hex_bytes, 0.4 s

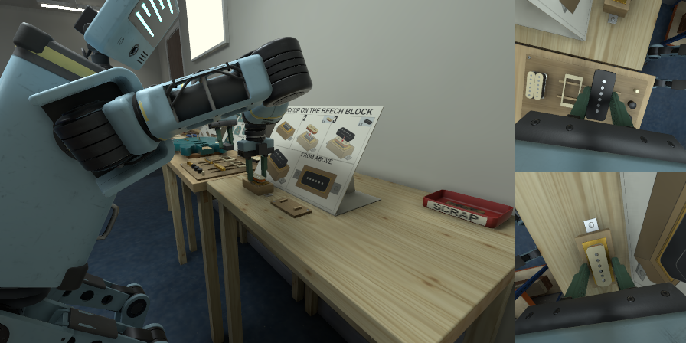R -6 236 764, 1 100 0, 87 -1 50, 42. L -132 165 980, 13 97 -22, -87 0 -50, 35. Base. Camera 285, -1 28 96, 100 3 0

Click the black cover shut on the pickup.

79380965D8008008009E286680781D800800800FFF800800800
